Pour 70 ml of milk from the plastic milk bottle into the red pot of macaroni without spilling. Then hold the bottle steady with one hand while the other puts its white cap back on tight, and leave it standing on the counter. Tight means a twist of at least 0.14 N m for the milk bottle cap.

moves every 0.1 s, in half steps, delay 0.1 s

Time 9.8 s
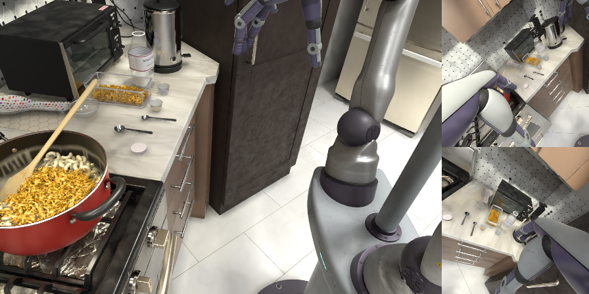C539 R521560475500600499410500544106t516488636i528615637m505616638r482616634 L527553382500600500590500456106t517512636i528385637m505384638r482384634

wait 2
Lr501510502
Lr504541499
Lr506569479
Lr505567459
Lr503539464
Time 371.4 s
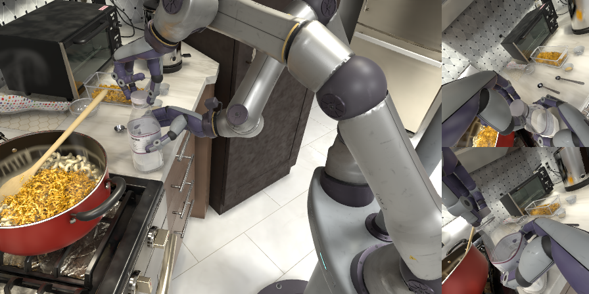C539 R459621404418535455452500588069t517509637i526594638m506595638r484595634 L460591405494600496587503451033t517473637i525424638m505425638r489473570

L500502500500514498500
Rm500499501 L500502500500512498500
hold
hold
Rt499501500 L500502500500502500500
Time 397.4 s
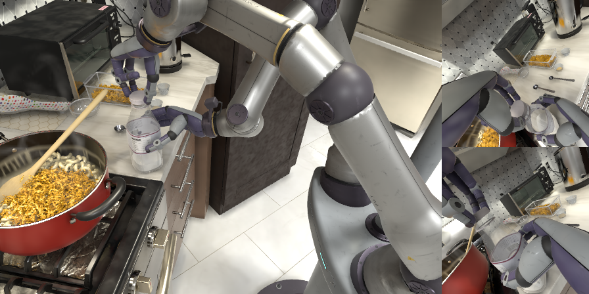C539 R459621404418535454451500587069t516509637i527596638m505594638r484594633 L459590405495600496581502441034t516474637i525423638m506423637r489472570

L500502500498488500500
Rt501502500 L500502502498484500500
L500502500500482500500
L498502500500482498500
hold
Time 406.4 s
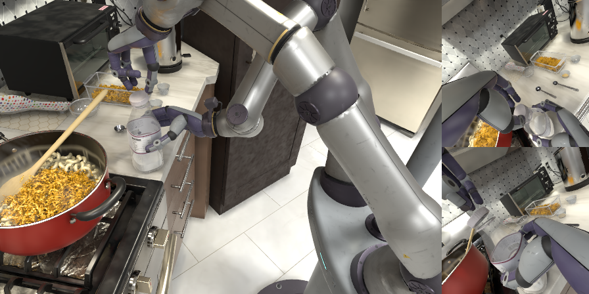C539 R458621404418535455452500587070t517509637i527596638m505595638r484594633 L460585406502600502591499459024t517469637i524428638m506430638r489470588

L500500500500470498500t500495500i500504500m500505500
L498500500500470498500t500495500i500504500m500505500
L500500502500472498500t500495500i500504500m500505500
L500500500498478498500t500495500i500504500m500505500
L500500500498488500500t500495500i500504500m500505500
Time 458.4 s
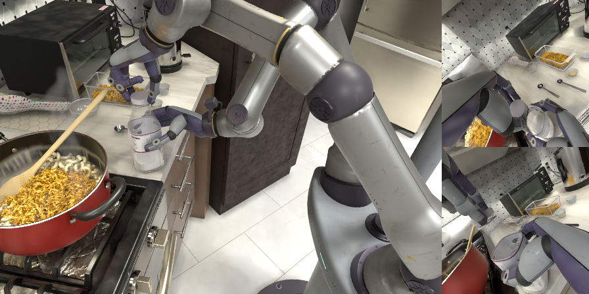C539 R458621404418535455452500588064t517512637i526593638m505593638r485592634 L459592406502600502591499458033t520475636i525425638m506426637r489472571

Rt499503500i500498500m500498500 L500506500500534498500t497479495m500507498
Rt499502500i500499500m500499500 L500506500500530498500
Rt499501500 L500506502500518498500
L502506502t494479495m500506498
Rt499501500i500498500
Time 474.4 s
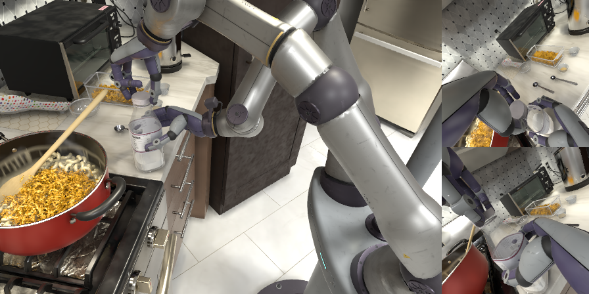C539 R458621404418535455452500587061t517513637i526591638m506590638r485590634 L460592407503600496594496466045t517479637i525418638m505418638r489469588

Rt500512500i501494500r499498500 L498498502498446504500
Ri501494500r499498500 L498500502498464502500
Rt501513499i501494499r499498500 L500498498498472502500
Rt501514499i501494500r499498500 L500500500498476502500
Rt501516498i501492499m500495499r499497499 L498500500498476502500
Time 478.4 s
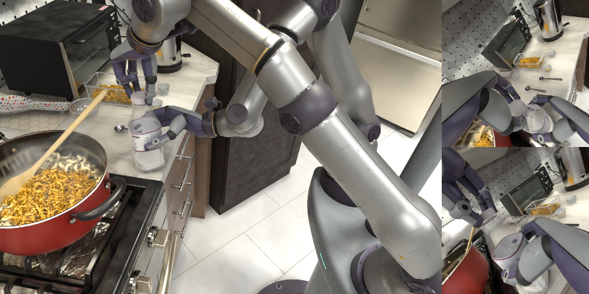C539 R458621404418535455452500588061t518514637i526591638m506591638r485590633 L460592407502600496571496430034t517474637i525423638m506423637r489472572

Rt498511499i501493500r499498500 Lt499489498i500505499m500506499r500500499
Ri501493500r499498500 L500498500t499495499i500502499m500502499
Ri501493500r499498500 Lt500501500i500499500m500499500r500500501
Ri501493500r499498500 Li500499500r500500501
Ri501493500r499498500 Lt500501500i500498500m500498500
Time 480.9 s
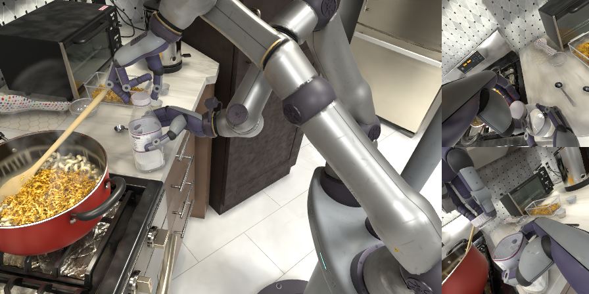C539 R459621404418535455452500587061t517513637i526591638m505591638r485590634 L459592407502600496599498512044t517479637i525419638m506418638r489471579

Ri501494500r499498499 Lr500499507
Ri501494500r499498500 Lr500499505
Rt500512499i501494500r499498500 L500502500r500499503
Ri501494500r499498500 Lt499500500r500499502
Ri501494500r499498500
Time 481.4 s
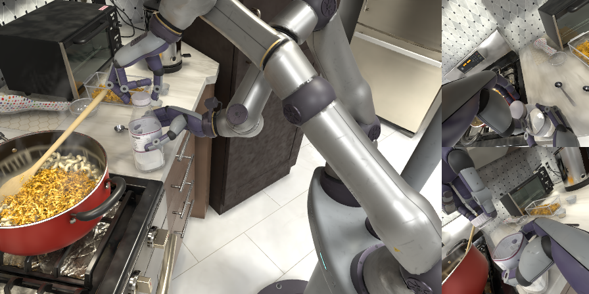C539 R459621404418535455452500587061t517513637i526591638m505591638r485590633 L459592407502600496599498512044t517479637i525418638m505418638r489470587

Ri501494500r499498500
Ri501494499r499498500
Rt500513499i501494499r499498500 Lt500497500i500501500m500502500
Ri501494500r499498500 Lt500495500i500504500m500505500
Rt500512499i501494500r499498500 Lt500495500
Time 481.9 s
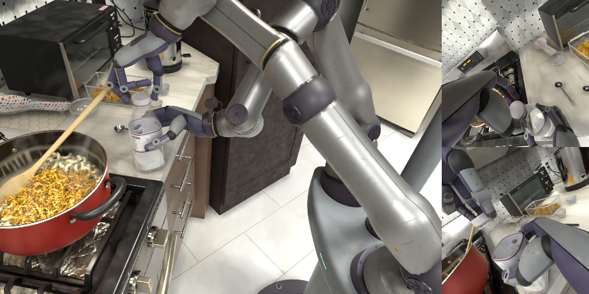C539 R458621404418535455452500587061t517513637i526591638m505591638r485590634 L459592407502600496599498512041t516477637i525419638m506420638r489469588

Ri501494500r499498500 Lt500501500i500504500m500505500
Ri501494500r499498500 Li500504500m500501500
Ri501494500r499498500 Lt500501500
Ri501494500r499498500 Li500504501m500499500
Ri501494500r499498500 Li500504500
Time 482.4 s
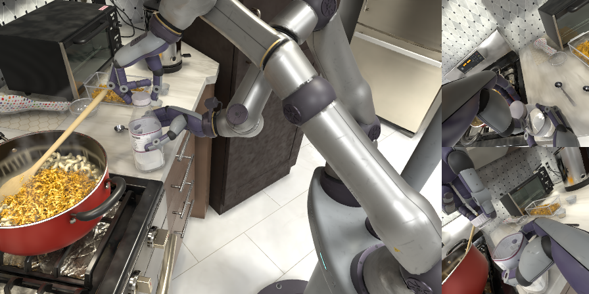C539 R459621404418535455452500587061t517513637i526591638m505591638r485590634 L459592407502600496599498512038t516478637i525425638m506422638r489469588

Ri501494500r499498500 Lt500497500i500500499m500501500
Rt500513499i501494500r499498500 Lt501492499i500501499m500504499r500501498
Ri501494499r499498500 L500500500500502500500t501490498i500502499r500502495
Ri501493499r499498500 L500500500500514500500t500493499i500503500
Ri501493500r499498500 L500500500502528500500t500493498i500505499m500504498r500501495
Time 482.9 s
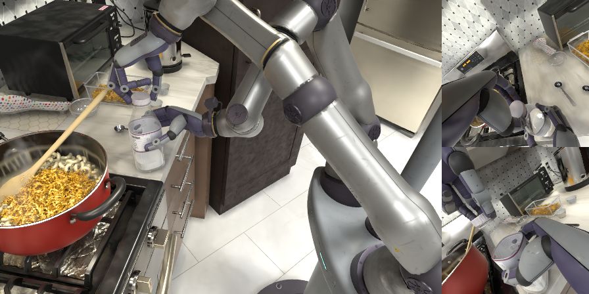C539 R458621404418535455452500587061t517514637i526591638m505591638r485590634 L459592407502600496600498508035t517475637i525425638m506423638r489471584

Ri501493500r499498500 L502500498502534498500t500492498m500505498r500501495
Rt500512499i501494500r499498500 L502500500502536498500t500490498i500506499m500505498r500501495
Ri501494500r499498500 L502498500502546498500t500491499i500504499m500504499r500501495
Ri501494500r499498500 L500500500502564498500r500501495
Ri501494500r499498500 L500500500504572498500t500489498i500505499m500505499r500501495
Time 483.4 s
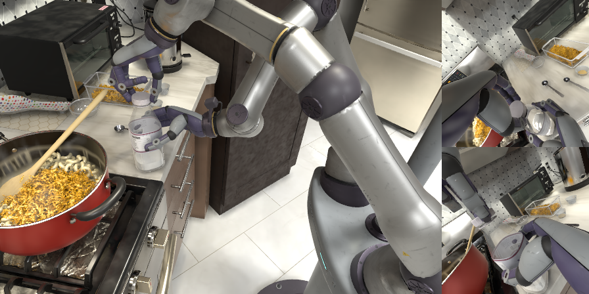C539 R459621404418535455452500588061t517514637i526591638m505591638r485590634 L460592407502600495594496465035t517476637i525425638m506424637r489473576

Ri501493499r499498500 L500500500504570498500t500488498i500506499m500506499r500500496
Ri501493499r499498500 L500500498502562498500t500487497m500506498r500500497
Ri501493500r499498500 L500500500502538498500r500499497
Ri501493500r499498500
Ri501493500r499498500 L502500500
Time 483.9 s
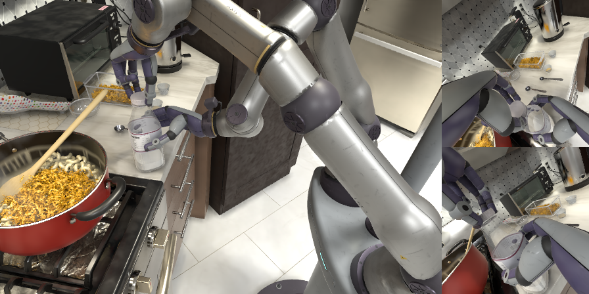C539 R458621404418535455452500588061t517514637i526591638m505591638r485590634 L460592407501600497570496429034t517475637i525425638m506424638r489472571

Ri501493500r499498500 Lt499492499i500504499m500504499
Ri501493500r499498500
Ri501493500r499498500 Lt499494499i500503499m500503499
Rt500513499i501493500r499498500 Lt500498500i500501500m500501500
Ri501493499r499498500 Lt501500500i500499500m500499500
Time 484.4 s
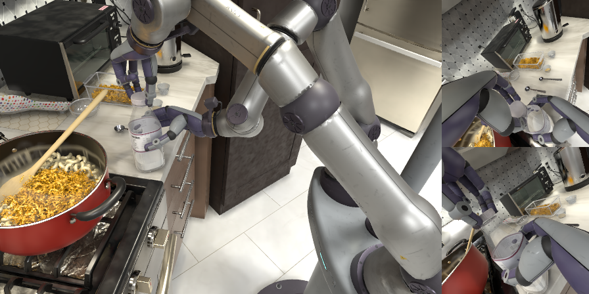C539 R459621404418535455452500588061t517514637i526591638m506591638r485590634 L460592407502600497570496429035t517476637i525425638m505423638r489472570

Ri501493499r499498500 Lt500501500i500498500m500499500
Rt500514498i501493499m499495499r499498500 Lt500501500i500498500m500498500
Rt500513499i501493500r499498500 Lt500502500i500497500m500497500
Ri501493500r499498500 Lt500503500i500497500m500496500
Rt500511499i501494500m499496500r499498500
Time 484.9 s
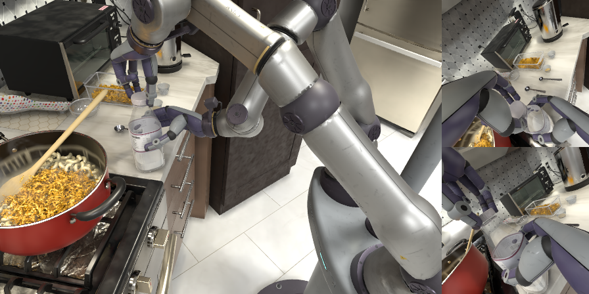C539 R459621404418535455452500587060t517514637i526591638m506590638r485590634 L460592407502600497570496429042t517479637i525421638m505420638r489472570

Ri501494500r499498500 Lt500501500i500497500r500500508
Ri501494500r499498500 Li500497500r500499512
Rt500511499i501494499r499498500 L500500500500494500500t500499500r500499512
Rt500510499i501494499r499498500 L498500500498468500500r500498509
Ri501495499r499498500 L498498500498442502500r500498506
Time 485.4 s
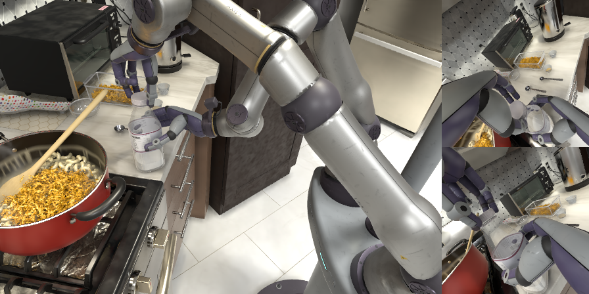C539 R459621404418535455452500587061t517513637i526591638m505590638r485590634 L459592407503600496577496437045t517480637i525418638m505418638r489471584

Rt500510499i501495500m499497499r499498500 L498498500498430504500
Ri501495500r499498500 L498498500498422504500r500499502
Ri501495500r499498500 L500500502498434504500
Rt500512499i501494500r499498500 L500500500498454504500
Rt500513499i501493500m499496500r499498500 L498500498498466502500
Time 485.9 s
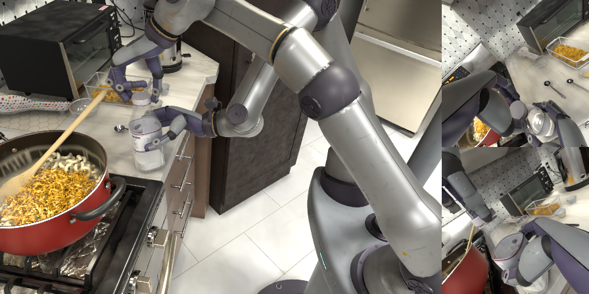C539 R459621404418535455452500587061t517513637i526591638m505591638r485590634 L459592406502600497600498492045t517479637i525418638m505418638r489469588

Ri501493500r499498499 L498500500498470500500
Ri501493500r499498499 L500500502498472500500
Ri501493500r499498500 L502500500498474502500
Ri501494500r499498500 L502502498498484500500
Rt500512499i501494500r499498500
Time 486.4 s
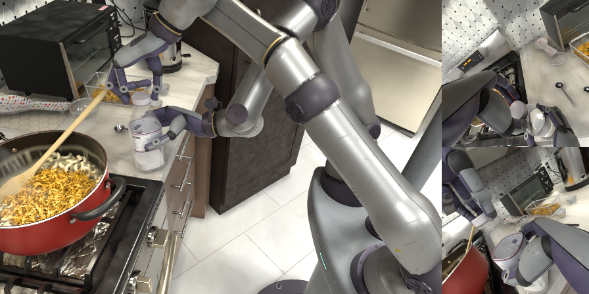C539 R459621404418535455452500588061t517513637i526591638m506591638r485590634 L459592406502600497599498516045t517479637i525418638m506418638r489469588

Ri501494499m499496499r499498500
Rt500511499i501494499m499496499r499498500
Ri501494500m499496499r499498500 L500500500500500500500
Ri501495500r499498500 Lt500499500m500501500
Ri501495500r499498500 Lt500494500i500505500m500505500
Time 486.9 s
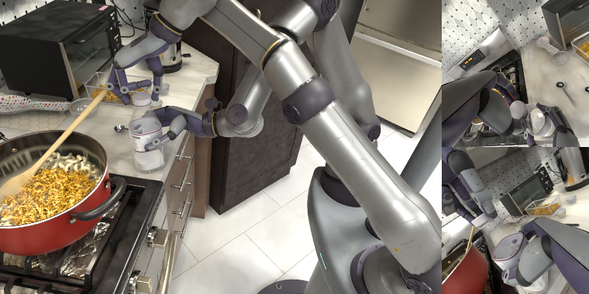C539 R459621404418535455452500587061t517513637i526591638m505590638r485590634 L459592406502600496599498516045t517479637i525418638m505418638r489469588

Rt500512499i501494499r499498500
Ri501494500m499496499r499498500 Lt499499500i500505500m500505500
Ri501494500m499496499r499498500 Li500505500m500505500
Ri501494500r499498500 Li500505500m500500499
Ri501494500m499496500r499498500 Li500502500m500499500
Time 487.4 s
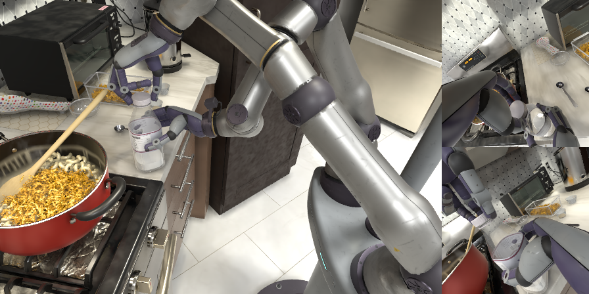C539 R459621404418535455452500587061t517513637i526591638m505590638r485590634 L459592406502600496599498516037t516478637i525425638m505424638r489469588

Rt501513499i501494500m499496500r499498500 Lt501492499m500503499r500500499
Ri501494500m499496500r499498500 Lt501488498i500503499m500506499r500502495
Ri501494500m499496499r499498500 L498500502500508500500t500492498i500502499m500504499
Rt501512499i501494499m499496499r499498500 L498500502500520500500t500492499i500504499m500504499r500501495
Ri501494499m499496499r499498500 L500500500500526500500t500491498m500505498r500501495
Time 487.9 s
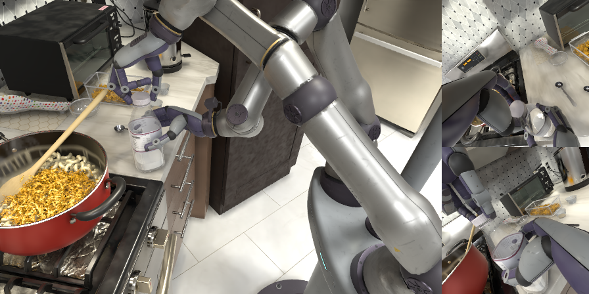C539 R458621404418535455452500588061t517514637i526591638m506591638r485590634 L459592407502600496600498509035t517476637i525424638m506424638r489471583

Rt500512499i501493499m499496499r499498500 L502500498502528498500t500489498i500505499m500506498r500501495
Ri501493500m499496499r499498500 L500500500502528498500r500501495
Ri501494500r499498500 L500498500502530500500t500488498i500506499m500506498r500501495
Rt500511499i501494500m499496500r499498500 L500500502502548498500t500487498r500501495
Ri501494500m499496500r499498500 L500500500502568496500t500486497m500507498r500500495
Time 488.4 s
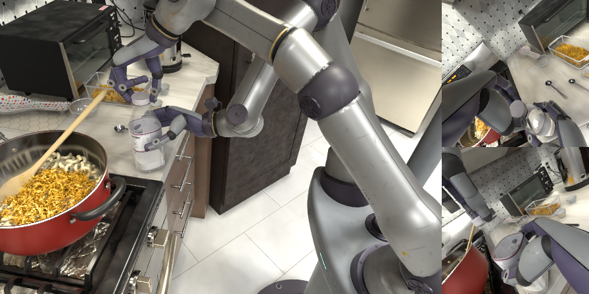C539 R459621404418535455452500588061t517514637i526591638m505591638r485590634 L459592407502600496597497476034t517475637i525425638m506425638r489473575

Ri501494500m499496500r499498500 L500500498504560498500i500506498r500500496
Ri501494500m499496499r499498500 L500500500504538500500
Rt499511499i501494500m499496499r499498500 L500500500502526500500
Ri501494500m499496499r499498500 L500500500500522498500
Rt499512499i501493500r499498500 L500500498500522498500
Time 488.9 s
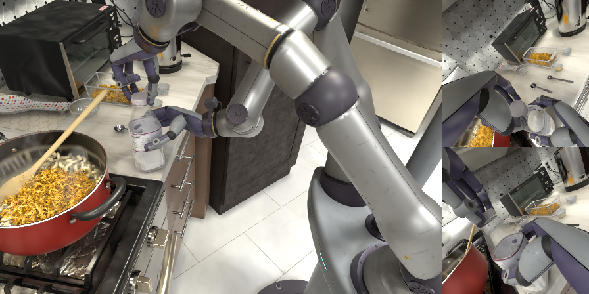C539 R458621404418535455452500588061t517513637i526591638m506591638r485590634 L459592407502600496581496442034t517475637i525425637m506425638r489473571

Ri501493500r499498500 L500500500502522498500
Ri501493500r499498500 L502500500502522498500
Ri501493499r499498500 L502500500500518500500
Ri501493499r499498499 L500500500500508500500t499487498
Ri501494500r499498499 L500500500
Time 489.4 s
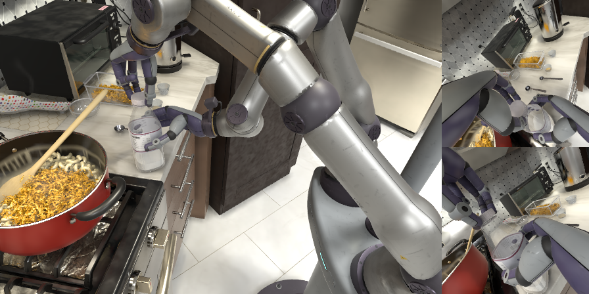C539 R459621404418535455452500588061t517514637i526591638m505591638r485590634 L459592407502600496570496429034t517475637i525425637m506425638r489473571

Ri501494500r499498500
Ri501494500r499498500
Ri501494500r499498500 Lt500493499i500503500m500504499
Ri501494500r499498500 Lt500500499i500501500m500501500
Ri501494500r499498500 Lt500501500i500499500m500499500
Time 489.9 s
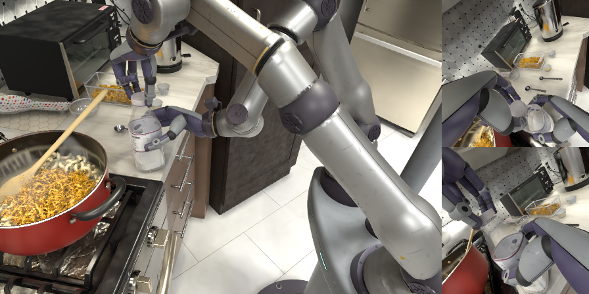C539 R459621404418535455452500588061t517514637i526591638m505591638r485590633 L459592407502600496570496429035t517476637i525424638m506424638r489473571

Ri501494500r499498500 Lt500501500i500498500m500498500
Ri501494500m499496500r499498500 Lt500501500i500497500m500497500
Ri501493499r499498500 Lt500502500i500497500m500497500
Ri501493499m499496499r499498500 Lt500503500i500497500m500495500r500499507
Ri501494499m499496499r499498500 Lt500502500i500497500r500499510
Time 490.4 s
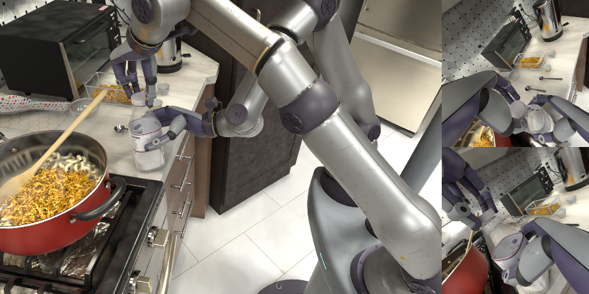C539 R459621404418535455452500587060t517514637i526591638m505591638r485590634 L459592407502600496570496429043t517479637i525420638m506420638r489472572

Rt500511499i501494500m499496499r499498500 Lr500499512
Ri501494500m499496500r499498500 Lt499500500r500498510
Ri501494500m499496500r499498500 L500500500500484500500i500499500r500498507
Ri501494500r499498500 L498500500498456500500t500499500
Ri501494500m499496499r499498500 L498498500498438502500r500499502
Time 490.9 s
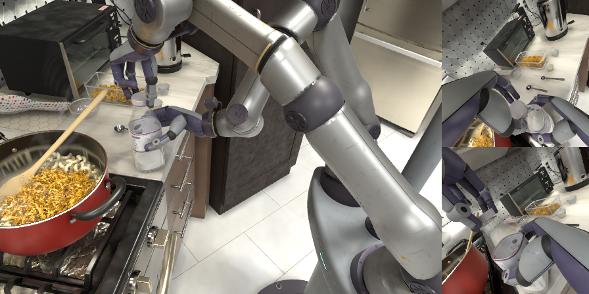C539 R459621404418535455452500587061t517513637i526591638m505591638r485590634 L459592406503600496581495441046t516480637i525418638m506417638r489470587

Rt500510499i501495500m499496499r499498500 L498498502498426504500
Ri501495500m499497499r499498500 L500496500498424506500
Rt501511499i501495499m499496499r499498500 L500498502498446504500
Rt501512499i501494499m499496499r499498500 L500500502498466502500
Rt501513499i501493500m499496500r499498500 L498500502498474502500
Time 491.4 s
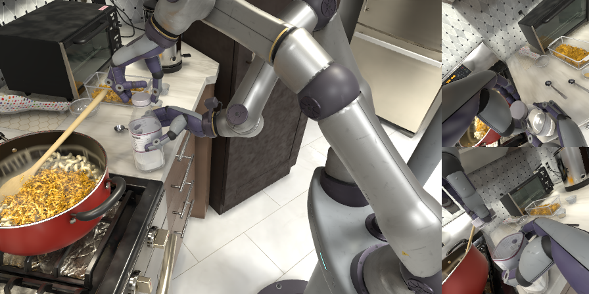C539 R458621404418535455452500588061t517513637i526591638m506591638r485590634 L459592406503600497600497492045t517479637i525418638m505417638r489469588

Ri501493500m499496500r499498500 L500500500498478502500
Ri501493500m499496499r499498500 L500500500498478500500
Rt500512499i501494500m499496499r499498500 L498498500498476500500
Ri501494500m499496499r499498500 L500502500500478502500
Ri501494500m499496500r499498500 L504504498500488500500
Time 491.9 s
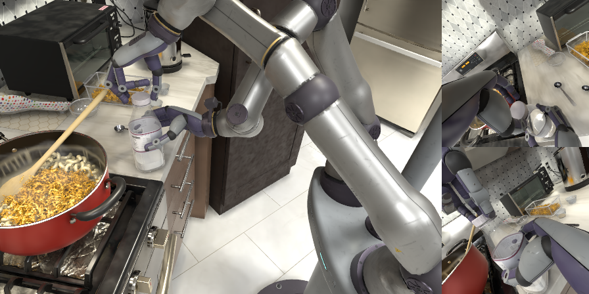C539 R458621404418535455452500588061t517513637i526591638m505591638r485590634 L459592407502600497599498514045t517479637i525418638m505417638r489469588

Ri501494500m499496500r499498500
Ri501494499m499496499r499498500
Ri501494499m499496499r499498500
Rt501512499i501494500m499496499r499498500
Ri501494500m499496499r499498500
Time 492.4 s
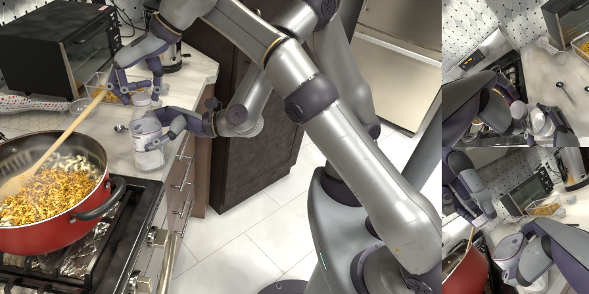C539 R459621404418535455452500587061t517513637i526591638m506591638r485590634 L459592406502600496599498515045t517479637i525418638m506417638r489469588

Rt501511499i501494500m499496499r499498500 Lt500494500i500505500m500506500
Rt501512499i501494500m499496500r499498500
Ri501494500m499496500r499498500 Lt500494500i500505500m500506500
Ri501493500m499496500r499498500 Lt500501499i500505500m500506499
Ri501493500m499496499r499498500 Lt500496499i500501500m500503499
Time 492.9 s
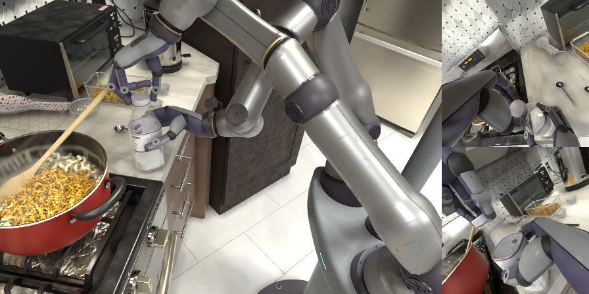C539 R458621404418535455452500587061t517513637i526591638m505591638r485590634 L459592406502600496599498515036t517476637i525423638m505424638r489469588

Ri501494500m499496499r499498500 Lt501487497i500504499m500505498r500501496
Ri501494499m499496499r499498500 Lt501479495i500506498m500507497r500502495
Ri501494499m499496499r499498500 Lt501480495i499508498m500509497r500501495
Rt500512499i501494499m499496499r499498500 L498498500500504500500i499509498r500501495
Ri501494500m499496499r499498500 L498498502500514500500r500501495
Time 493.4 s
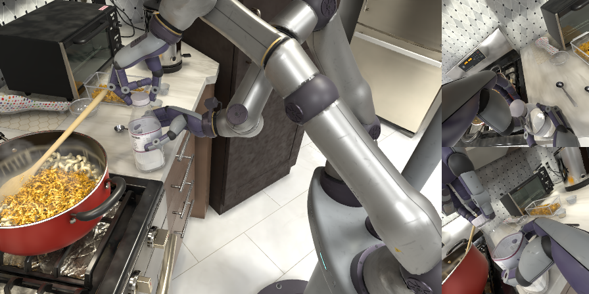C539 R458621404418535455452500587061t518513637i526591638m505591638r485590634 L459592406502600496599498514034t517474636i525423638m505424638r489471582

Ri501494500m499496500r499498500 L500498500500522500500r500501495
Ri501493500m499496500r499498500 L500498500502524498500r500501495
Rt499512499i501493500m499496500r499498499 L500498500502524498500r500501495
Ri501493500m499496499r499498499 L500498500502526500500t500482496r500500495
Ri501494500m499496499r499498500 L500498500502526500500
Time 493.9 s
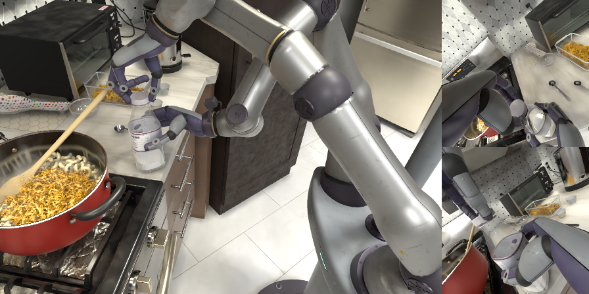C539 R459621404418535455452500588061t518513637i526591638m505590638r485590633 L459592406502600496600497491033t518473636i525423638m505424638r489472574

Rt499511499i501494500m499496499r499498500 L500498502502524500500r500500497
Ri501494500m499496500r499498500 L500498500502524500500
Rt498512499i501493500m499496500r499498500 L500498500500524500500
Ri501493500m499496500r499498500 L500500500500522500500
Ri501493499m499496499r499498500 L500498500502516500500t497482496r500500499
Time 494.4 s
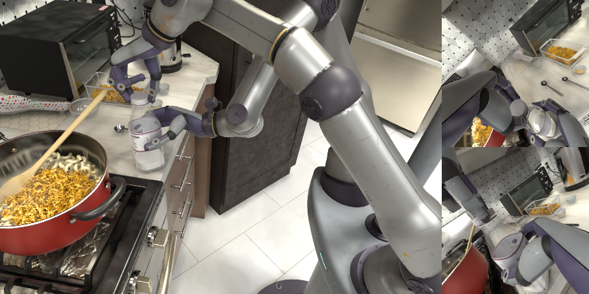C539 R458621404418535455452500588061t518514637i526591638m506591638r485589633 L459592406502600496595497470033t520473637i525423638m506425638r489472571

Ri501493499m499496499r499498500 L500498500502510498500
Ri501493500m499496499r499498500 L500498502500508500500
Rt497511499i501494500r499498500 L500500500500510500500t495482495
Ri501494500r499498500 L500498500500510500500
Ri501493500r499498500 L500498500500508500500
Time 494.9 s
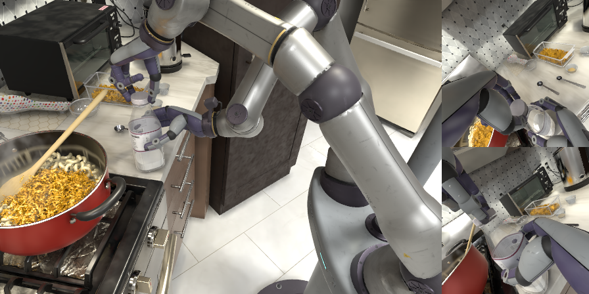C539 R458621404418535455452500588061t518514637i526591638m505590638r485589634 L459592406502600496592496462033t519473637i525423638m506425638r489472570

Ri501493500r499498500 L500500500502508500500
Ri501493500r499498500 L500500500502510500500
R500500500500500500500i501493500r499498500 L500500500500500500500
Ri501493500r499498500 Lt494482496
Rt497511499i501494500r499498500
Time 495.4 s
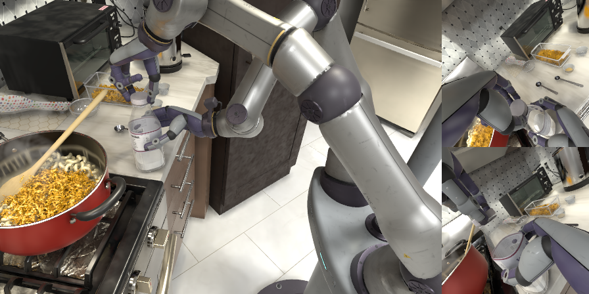C539 R458621404417535455453500588061t518514637i526591638m505590638r485589634 L459592406502600496592497460033t519473637i525423638m505424638r489472570

Ri501494500r499498500
Ri501494500r499498500
Ri501493500r499498500 Lt495484496i500508498m500508497
Rt497512499i501493500r499498500 Lt498493498i500504499m500504498
Ri501493500r499498500 Lt500501500i500499500m500499500
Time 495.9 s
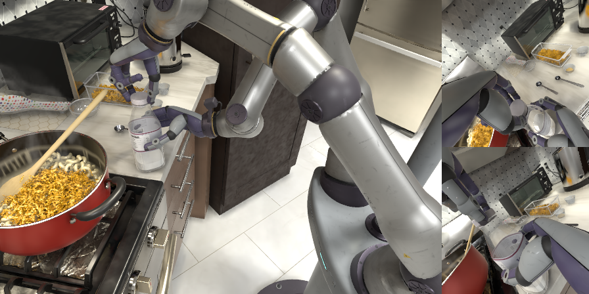C539 R458621404417535456453500588061t518513637i526591638m506590638r485589634 L459592406502600496592496460034t518474637i525423638m505424638r489472570

Ri501493500r499498500 Lt500501500
Ri501493500r499498500 Lt499501500i500498500m500498500
Rt498513498i501493499r499498500 Lt499501500i500497500m500498500
Rt498513499i501493499r499498500 Lt499503500i500496500m500496500
Ri501494500r499498499 Lt499504500m500496500r500499508
